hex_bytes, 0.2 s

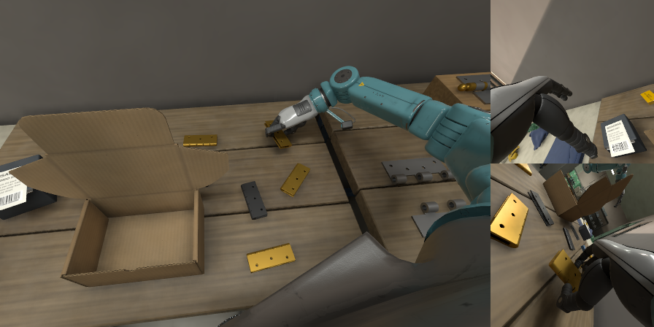R 91 515 489, -38 91 18, -86 -27 -43, 22, tips 17 21 107, 17 71 108, 7 45 63. L -479 235 201, -24 91 35, 60 42 -68, 96, tips 15 12 123, 21 -106 124, 4 -106 125. Base. Head -30 53. Camera 554, 0 80 60, 100 0 0

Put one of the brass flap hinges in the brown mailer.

8D48D271B63B797882EE5800800800800800800800800800800800800800800800000800800800800800800800800800800800800800800
